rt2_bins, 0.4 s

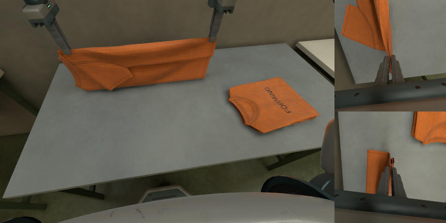R 724 -292 1054, 0 0 -100, -100 -1 0, 7. L 716 317 1052, 0 0 -100, -100 -1 0, 8. Base. Head -8 55. Camera 128 -10 1393, 56 -8 -82, -14 -99 0

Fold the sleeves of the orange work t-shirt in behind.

0 128 128 128 128 128 128 240 128 128 128 128 128 128 239 128 128 128 128 128
